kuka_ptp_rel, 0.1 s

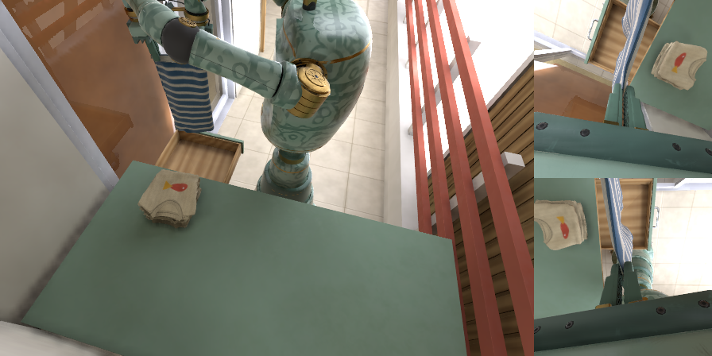R joints 132 10 -106 105 146 -88 111, 360 7 1274, 11 0 -99, 0 -100 0, 5. L joints 114 3 -101 60 -101 118 16, 494 4 1272, -10 -1 -99, 1 100 -1, 4. Torso joints 467. Base. Camera 139 841 1811, -2 -58 -82, -100 -3 5

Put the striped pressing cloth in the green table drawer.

R: PTP_REL {A1 0.07, A2 0.04, A3 0.02, A4 0.13, A5 0.00, A6 0.04, A7 0.07}
R: GRIP(0.0)
L: PTP_REL {A1 0.04, A2 0.06, A3 0.05, A4 0.19, A5 0.00, A6 -0.03, A7 0.15}
L: GRIP(0.0)
SET_base({forward 1.2, left -0.2, turn_left -2.32})
